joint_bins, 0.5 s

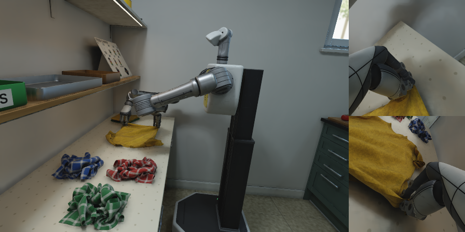R joints 45 36 -35 75 86 -72 -59, 704 -193 832, 4 7 -100, 10 99 7, 0, tips 18 44 133, 25 55 136, 3 52 134, -11 49 131. L joints 66 20 -88 106 55 -42 13, 453 -185 841, 0 -3 -100, 4 100 -3, 0, tips 19 -54 131, 25 -59 137, 6 -56 136, -11 -51 132. Torso joints 751. Base. Camera 216 1201 1313, 8 -96 -26, -99 -10 7

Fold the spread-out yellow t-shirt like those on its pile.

112 141 142 168 121 148 139 0 128 129 127 128 127 128 128 128 128 128 128 128 130 136 137 142 126 127 134 0 128 128 128 128 128 128 128 128 128 128 128 128 128 128 128 128
